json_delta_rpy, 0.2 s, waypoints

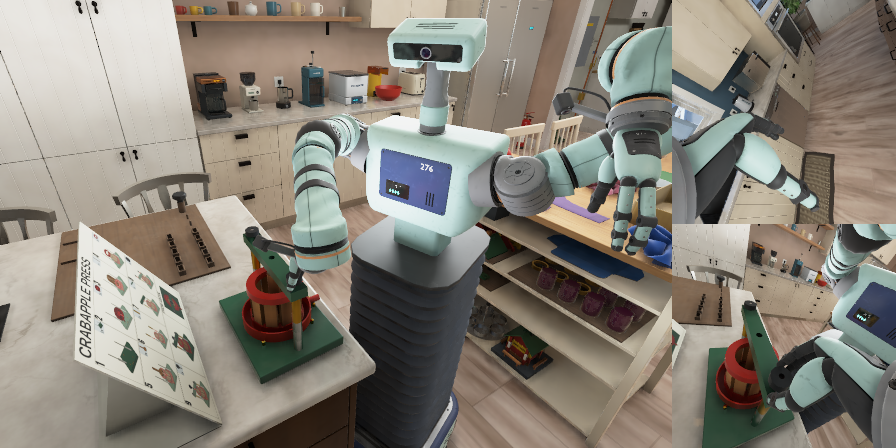R 466 -27 221, 17 -37 -91, -89 -46 2, 37, tips 8 18 105, 19 66 107, 2 71 108. L 311 391 423, 0 0 -100, -91 -42 0, 81, tips 13 10 103, 18 -89 104, 3 -90 105. Base. Camera 836 380 644, -67 -55 -49, -64 77 1

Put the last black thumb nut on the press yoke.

{"right": {"position": {"x": 0.5, "y": 1.2, "z": 0.5}, "rotation": {"roll": 0.1, "pitch": 0.2, "yaw": 0.2}, "grip": 0.44, "thumb": {"thumb_x": -0.3, "thumb_y": 1.3, "thumb_z": 0.2}, "index": {"index_x": 0.1, "index_y": -2.3, "index_z": -1.1}, "middle": {"middle_x": 0.0, "middle_y": 0.3, "middle_z": 0.2}}, "left": {"position": {"x": 0.7, "y": 0.7, "z": -0.5}, "rotation": {"roll": 0.1, "pitch": 0.2, "yaw": 0.0}}, "base": {"forward": 0.4, "left": 0.6, "turn_left": -0.1}}
